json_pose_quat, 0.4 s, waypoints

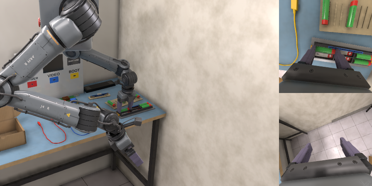R 218 -316 203, 53 11 -84, 16 -99 -3, 94. L 316 316 32, -6 17 -98, 93 36 0, 64. Base. Camera -37 -1276 969, 24 86 -45, 97 -24 6
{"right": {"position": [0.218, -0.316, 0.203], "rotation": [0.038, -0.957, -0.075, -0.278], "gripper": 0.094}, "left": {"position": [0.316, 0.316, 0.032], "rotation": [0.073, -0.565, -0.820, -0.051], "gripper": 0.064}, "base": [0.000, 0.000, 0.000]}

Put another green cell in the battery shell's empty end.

{"left": {"position": [0.316, 0.316, 0.029], "rotation": [0.072, -0.565, -0.820, -0.051], "gripper": 0.079}, "base": [0.000, 0.000, -0.001]}
